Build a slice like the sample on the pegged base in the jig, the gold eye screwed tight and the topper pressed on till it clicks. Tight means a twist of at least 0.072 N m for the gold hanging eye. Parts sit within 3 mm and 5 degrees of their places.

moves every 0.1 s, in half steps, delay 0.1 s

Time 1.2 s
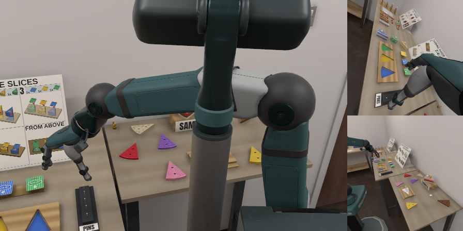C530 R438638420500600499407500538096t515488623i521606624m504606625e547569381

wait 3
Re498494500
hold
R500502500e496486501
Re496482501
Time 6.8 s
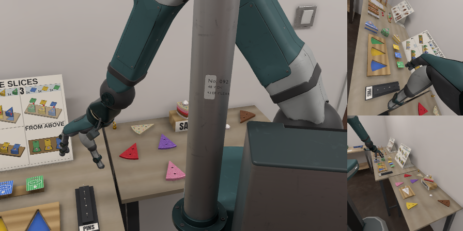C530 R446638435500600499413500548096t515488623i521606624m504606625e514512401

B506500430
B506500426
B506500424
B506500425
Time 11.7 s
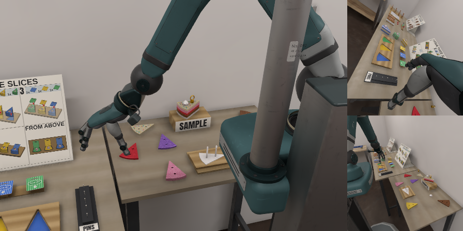C530 R457638442500600499402500520096t515488623i521606624m504606625e533512431

Rt550542495i502517492m500514497
Rt559572477i504532479m500534488
Rt535589458i504530478m500534485
Rt495580455m500529482
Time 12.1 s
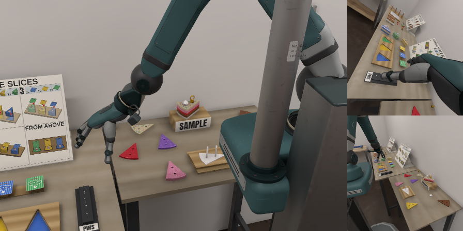C530 R457638442500600499402500520066t579553605i524632609m504637616e533512431

Ri502509491
Rt482522487m500508493
Rt495501501i497491508m500493506
Rt495486510i491461522m500452521
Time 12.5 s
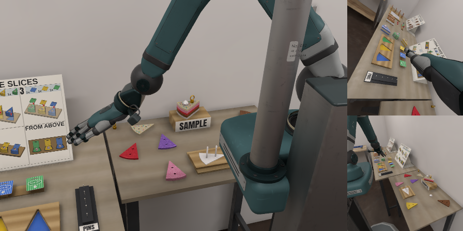C530 R457638442500600499402500520027t559601576i525636605m504650606e533512431

Rt488471513i491430524m501407504
Rt476460507i495428513m502406465
Rt468456495i500447500m502441453
Ri501474496
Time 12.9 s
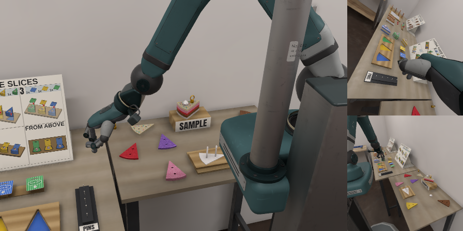C530 R457638442500600499402500520000t537563587i517557627m505546589e533512431

Rt487483495i500493498
Rt492494497i499500500m500499494
R505502503t496499498i500499500m500500495
R517510513500504502500i500499500
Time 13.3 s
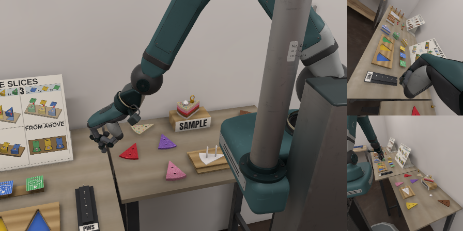C530 R458638442500600499402500520000t522545582i517549625m506543575e533512432

R534522523501506504500t499499498
R553534536501510506500
R567544543502514508500
R574548549502516510500
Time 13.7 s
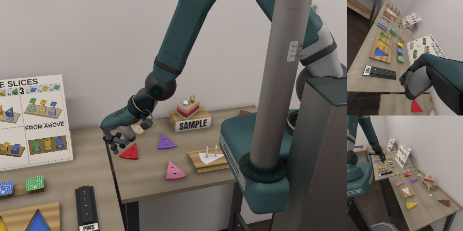C530 R468645449495600500404495528000t522544580i517547624m506543574e532513436

R577550553504518509500
R579552554504520507500
R579552554504520507500
R579552554506520507500
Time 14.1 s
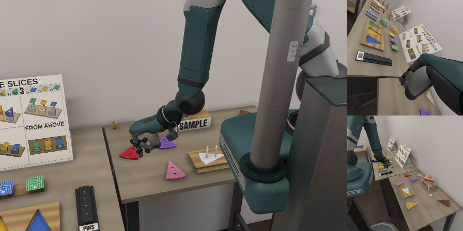C530 R484656460489599504409488541000t521544580i517547624m506543574e527520446

R579552554506522507500
R579552554506524507500
R579552554506524507500
R577556553506526507500
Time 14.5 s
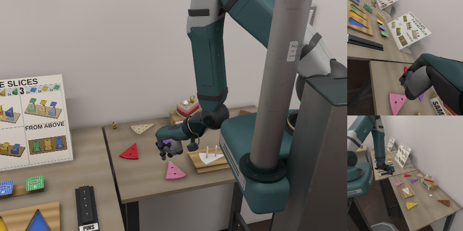C530 R498666470485599509417483554000t521544580i517547624m506543574e523530457

R574558549508524507500
R565558543507522505500
R550554534505518503500
R536544523505512503500
